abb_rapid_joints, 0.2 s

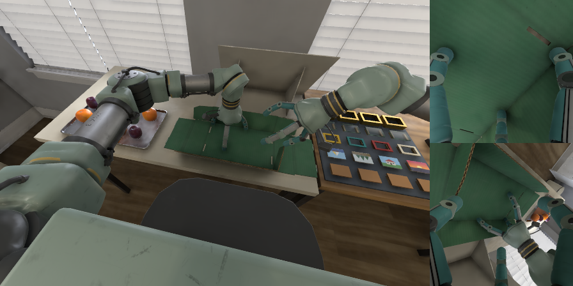R joints 88 51 -85 116 -92 69 134, 443 -100 148, 2 62 -79, 2 79 62, 118, tips 0 -69 146, 57 33 147, -57 33 147. L joints 81 17 -90 86 -131 105 95, 526 48 14, 0 0 -100, 50 86 0, 142, tips 0 83 146, 71 -41 146, -72 -41 147. Torso joints 259. Base. Head 12 54. Camera 95 13 525, 58 12 -81, 20 -98 0
T_ROB_R: MoveAbsJ [88.0,51.2,-85.1,116.4,-92.4,69.1,133.7], vmax, fine, tool0;
T_ROB_R: g_MoveTo 118.5;
T_ROB_R: Set_thumb [0.0,-69.4,145.7];
T_ROB_R: Set_index [57.5,33.2,146.9];
T_ROB_R: Set_middle [-57.1,33.0,146.8];
T_ROB_L: MoveAbsJ [81.2,17.3,-89.6,85.5,-131.5,105.2,94.8], vmax, fine, tool0;
T_ROB_L: g_MoveTo 142.1;
T_ROB_L: Set_thumb [0.0,82.6,146.5];
T_ROB_L: Set_index [71.5,-41.2,146.3];
T_ROB_L: Set_middle [-71.5,-40.8,146.6];
Set_torso [259.2];
Set_base [0.0,0.0,0.0];
Set_head [11.7,53.8];

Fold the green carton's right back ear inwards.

T_ROB_R: MoveAbsJ [89.0,48.3,-85.0,101.6,-88.5,74.1,119.0], vmax, fine, tool0;
T_ROB_R: g_MoveTo 124.5;
T_ROB_R: Set_thumb [0.0,-71.4,146.7];
T_ROB_R: Set_index [61.5,35.2,146.9];
T_ROB_R: Set_middle [-62.1,36.0,146.8];
T_ROB_L: MoveAbsJ [79.2,17.9,-90.1,86.2,-132.5,103.7,96.0], vmax, fine, tool0;
T_ROB_L: g_MoveTo 134.1;
T_ROB_L: Set_thumb [0.0,69.0,151.0];
T_ROB_L: Set_index [68.5,-31.2,149.3];
T_ROB_L: Set_middle [-66.6,-37.2,148.9];
Set_head [11.7,53.7];
